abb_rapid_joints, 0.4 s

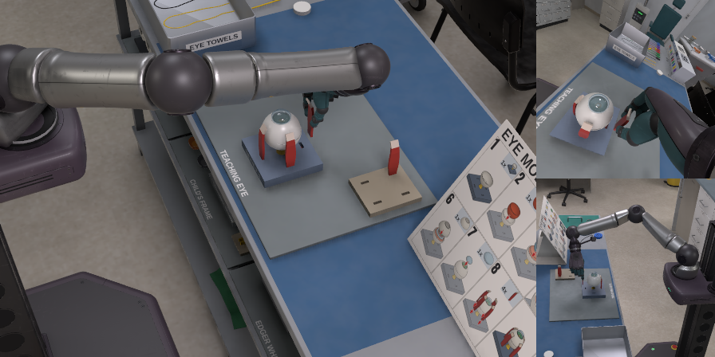R joints 47 71 58 60 -18 81 -89, 580 -108 110, -18 1 -98, 6 100 0, 8, tips 15 29 124, 16 60 126, 7 45 63, -10 42 56, -22 42 51. Torso joints 734. Base. Camera 33 -1201 1295, 26 61 -75, 92 -39 -1
MoveAbsJ [47.0,71.4,57.6,60.4,-18.0,81.1,-88.8], vmax, fine, tool0;
g_MoveTo 8.2;
Set_thumb [15.4,29.2,124.2];
Set_index [15.5,59.8,125.6];
Set_middle [6.7,45.0,63.0];
Set_ring [-10.0,42.1,56.2];
Set_little [-21.9,41.9,50.7];
Set_torso [734.4];
Set_base [0.0,0.0,0.0];

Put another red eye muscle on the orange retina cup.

MoveAbsJ [46.3,72.1,57.5,60.4,-18.5,82.1,-90.4], vmax, fine, tool0;
g_MoveTo 0.0;
Set_thumb [16.3,44.1,120.2];
Set_index [18.0,45.0,120.5];
Set_middle [6.6,45.1,63.0];
Set_ring [-10.1,42.2,56.1];
Set_little [-21.2,41.1,51.0];
